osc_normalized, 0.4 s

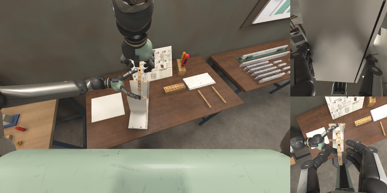R 462 28 565, 39 1 -92, 2 -100 0, 40, tips 0 -30 145, 23 28 147, 0 28 147, -23 27 147. L 498 38 405, 0 -100 -1, 93 0 38, 126, tips 0 83 141, 23 -79 144, 0 -79 143, -23 -79 144. Base. Head 0 57. Camera 125 2 855, 54 0 -84, 0 -100 0

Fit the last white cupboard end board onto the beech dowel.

[0.000, -0.003, 0.001, 0.000, 0.000, 0.000, 0.37, 0.000, 0.000, 0.000, 0.000, 0.000, 0.000, 0.000, 0.000, 0.000, 0.000, 0.000, 0.000, -0.007, -0.003, -0.002, 0.000, 0.000, 0.000, -1.00, 0.000, 0.000, 0.000, 0.000, 0.000, 0.000, 0.000, 0.000, 0.000, 0.000, 0.000, 0.000, 0.000, 0.000, 0.000, 0.000, 0.000]
